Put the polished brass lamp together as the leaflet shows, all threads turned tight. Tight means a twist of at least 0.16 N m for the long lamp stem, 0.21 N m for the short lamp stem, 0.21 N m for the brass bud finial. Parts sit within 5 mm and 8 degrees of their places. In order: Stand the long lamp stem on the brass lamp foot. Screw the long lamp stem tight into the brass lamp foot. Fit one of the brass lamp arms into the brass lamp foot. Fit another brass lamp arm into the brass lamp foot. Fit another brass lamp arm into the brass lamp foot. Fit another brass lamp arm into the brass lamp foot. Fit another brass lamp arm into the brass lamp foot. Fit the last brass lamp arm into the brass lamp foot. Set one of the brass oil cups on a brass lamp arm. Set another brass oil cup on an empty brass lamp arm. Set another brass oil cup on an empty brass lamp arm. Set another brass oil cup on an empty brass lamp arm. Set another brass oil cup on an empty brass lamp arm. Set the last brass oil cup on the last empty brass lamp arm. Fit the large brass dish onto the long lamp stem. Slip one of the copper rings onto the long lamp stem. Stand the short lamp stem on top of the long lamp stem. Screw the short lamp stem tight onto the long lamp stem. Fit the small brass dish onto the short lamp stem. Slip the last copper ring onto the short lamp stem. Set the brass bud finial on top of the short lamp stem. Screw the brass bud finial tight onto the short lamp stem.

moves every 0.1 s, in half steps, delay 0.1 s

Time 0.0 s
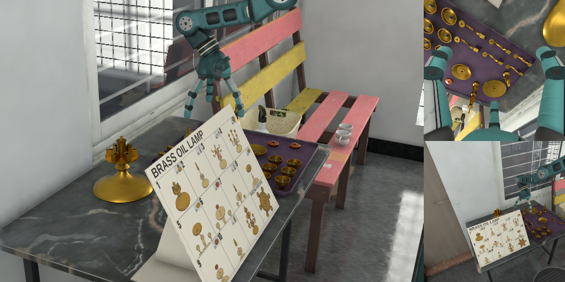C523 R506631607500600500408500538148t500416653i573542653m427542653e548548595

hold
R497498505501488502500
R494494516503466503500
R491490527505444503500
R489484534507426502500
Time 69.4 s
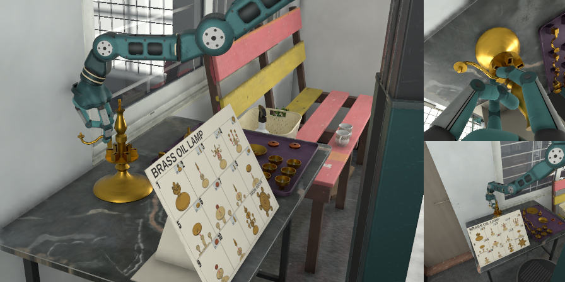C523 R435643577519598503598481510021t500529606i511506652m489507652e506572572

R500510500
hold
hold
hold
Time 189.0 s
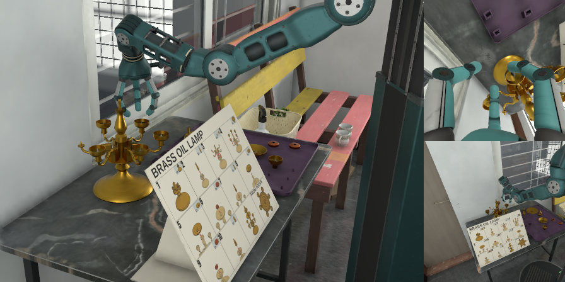C523 R456637616507599490509489401052t500465652i530517652m471517653e514595583

R629530551491546495500
R631536535501540498500
R632540519513532498500
R633542502517526499500
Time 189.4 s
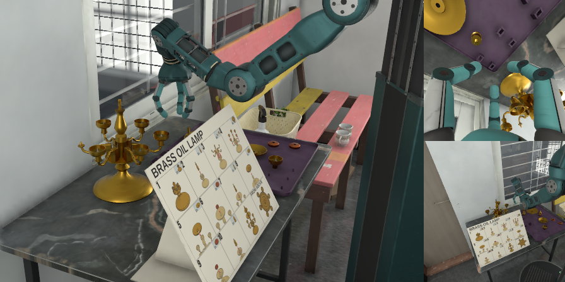C523 R483643626504598483476484404052t500465652i530517652m471517653e529609589

R634540492516522501500
R634538486514520502500
R635534482512520502500
R635530475508522500500
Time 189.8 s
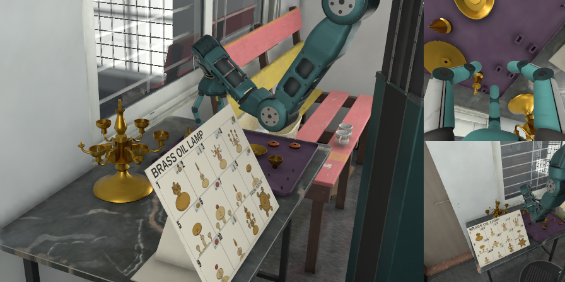C523 R511651625500600494459495409052t500465652i530517652m471517653e551625580

R634526469504522501500
R631524466502524499500
R625526464503526497500
R594534472501520496500
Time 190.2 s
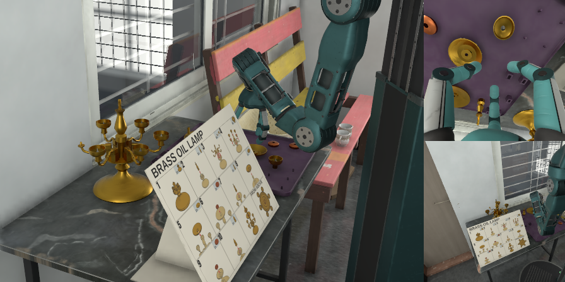C523 R540657619498600499445498417052t500465652i530517652m471517653e573632566

R558542482501512496500
R525532493
R507514498
hold
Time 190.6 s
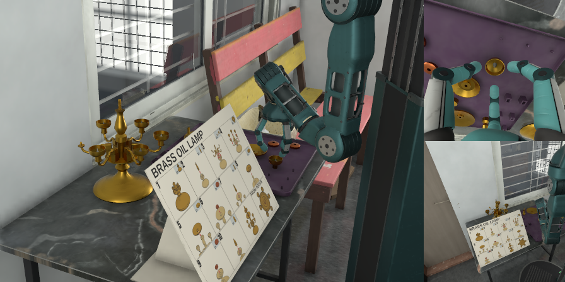C523 R555664615500600500436500423052t500465652i530517652m471517653e584633556

hold
R501510498498502499500
R499520498
R499526498
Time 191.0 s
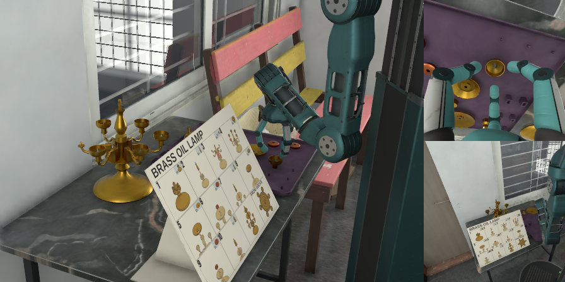C523 R555665615500600500436500423052t500465652i530517652m471517653e584633556

R498528499
R500526500
R501520498
R500510500
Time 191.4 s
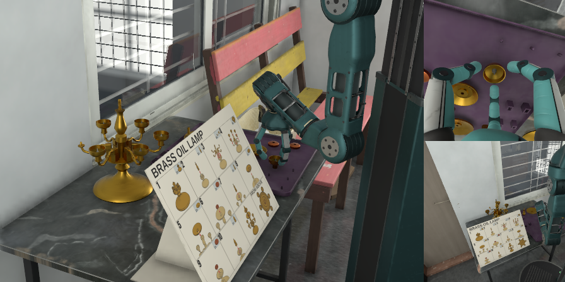C523 R554671614500600499436499423052t500465652i530517652m471517653e585633555

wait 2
R500500500
Rt500503500i498499500m503499500
Rt500508500i493496500m507496500
Rt500512500i490494500m510494500
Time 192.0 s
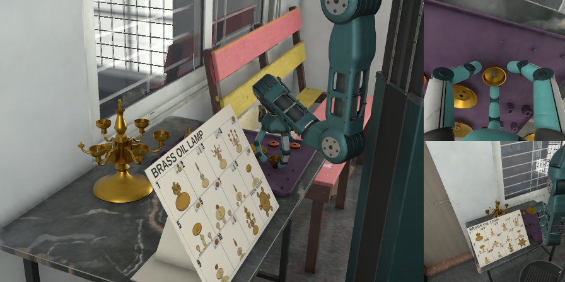C523 R554672614500600499436499423051t500466652i530517652m471517653e586633554

Rt500503500i498499500m502499500
Rt500503499i495497498m505497498
Rt500506497i492495496m509495495
Rt500508497i490494496m511493495
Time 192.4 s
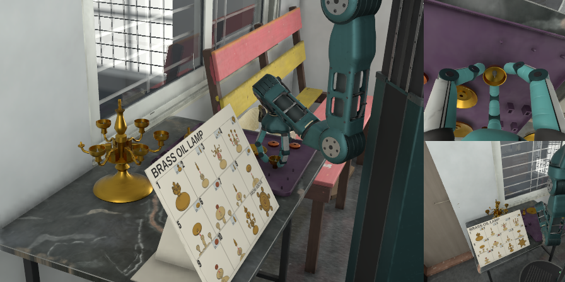C523 R554672614500600499436500423039t500472653i524514653m476514653e586633554

Rt500508497
hold
Rm509494496
hold
R500496500
R500482500
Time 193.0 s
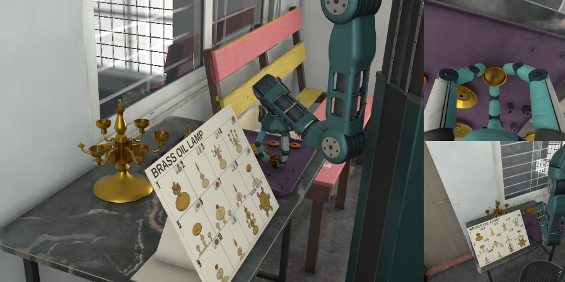C523 R554672614500600499436499423036t500473652i523513652m477513652e586633554

R496462499502498501500
R474438490507488506500
R448420478510476509500
R426412468513464512500
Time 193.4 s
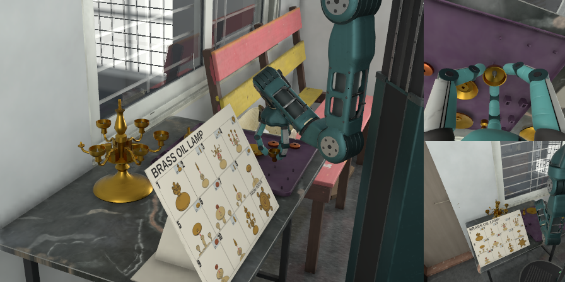C523 R552665614498600502439500421036t500473652i523513652m477513652e585633555

R415414462515456513500
R411416457517454511500
R416426454516456511500
R436462462509470511500
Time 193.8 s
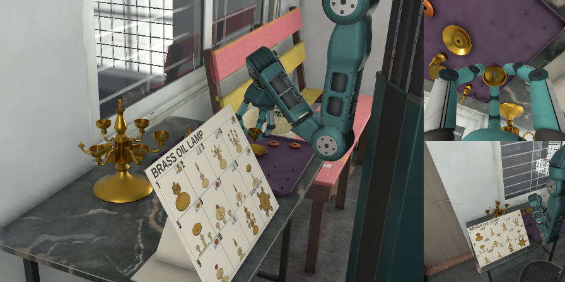C523 R535646606488599512464507407036t500473652i523513652m477513652e580633560

R462498474503484509500
R483508487
hold
R500500500499500502500
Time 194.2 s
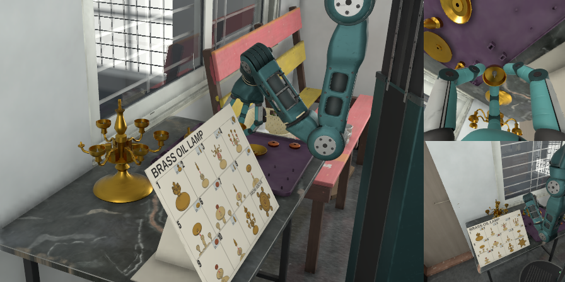C523 R525642600481597514478510403036t500473652i523513652m477513652e578633560

hold
B500500499
R500500500m508494497 B503500490
Rm508494497 B507500473
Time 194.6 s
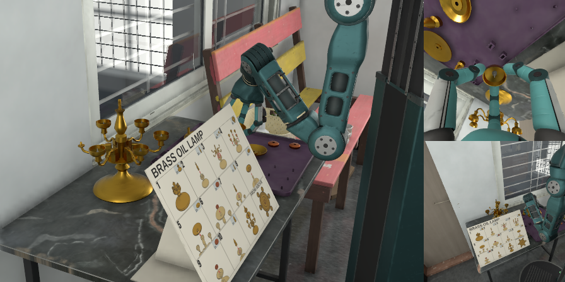C523 R525642600480597514478509403036t500473652i523513652m477513652e578633560

Rm508494497 B511500455
Rt500505498i495496498m505495498 B514499443
R500500502i495496498m505495498 B515499439
Ri495496498m505495498 B514499444
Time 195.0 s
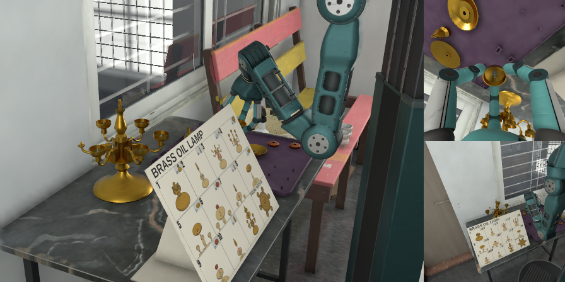C523 R526642608482597516467509406037t500473652i523513652m477513652e574633562

Ri495496498m505495498 B512500456
Ri495496498m505495498 B507500473
R500500498i495496498m505495498
R500500498i495496498m505495498
